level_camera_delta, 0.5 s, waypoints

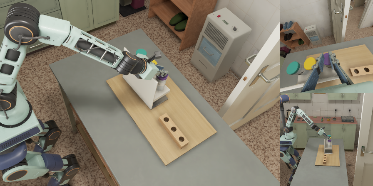R 173 899 730, 59 67 45, 60 0 -80, 20. Base. Camera 1142, 7 83 56, 100 -8 0

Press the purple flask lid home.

R480475485500500500547 B500500500
